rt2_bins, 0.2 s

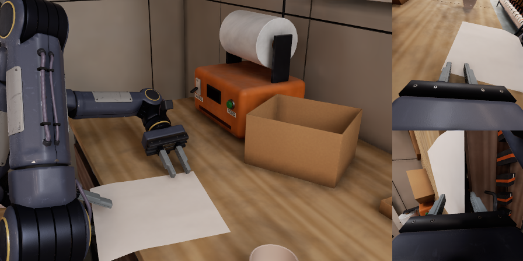R 262 -159 882, 51 -70 -50, -30 41 -86, 60. L 482 -255 896, -57 -63 -52, -74 67 0, 30. Camera -334 -585 1383, 87 30 -40, 33 -94 0

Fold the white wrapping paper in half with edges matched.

0 128 129 129 128 128 128 208 128 128 128 128 128 128 185
